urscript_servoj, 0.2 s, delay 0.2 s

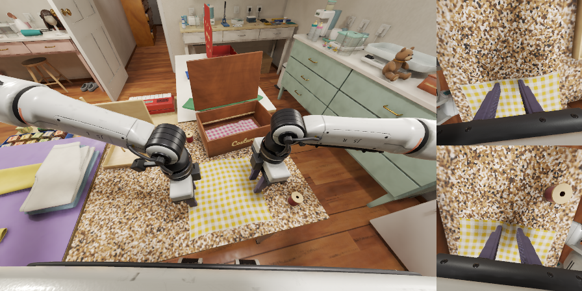R joints 81 40 -94 118 -99 82 -23, 370 -122 14, -1 6 -100, -98 -20 0, 37. L joints 100 30 -114 126 -95 67 16, 325 89 14, 1 -5 -100, 98 20 0, 44. Torso joints 315. Base. Head 1 50. Camera 146 2 480, 64 1 -77, 2 -100 0
servoj([1.4197, 0.6999, -1.6334, 2.0652, -1.7246, 1.4336, -0.3996]) # right
rq_move(182) # right
servoj([1.7433, 0.5288, -1.9960, 2.1923, -1.6587, 1.1633, 0.2858]) # left
rq_move(167) # left
set_torso([0.315])
set_base([0.000, 0.000, 0.0000])
set_head([0.0189, 0.8731])

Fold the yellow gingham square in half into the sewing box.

servoj([1.4132, 0.7099, -1.6363, 2.0588, -1.7250, 1.4273, -0.4166]) # right
rq_move(221) # right
servoj([1.7380, 0.5228, -1.9952, 2.1853, -1.6628, 1.1588, 0.2857]) # left
rq_move(205) # left
set_base([0.000, 0.000, -0.0006])
set_head([0.0164, 0.8728])
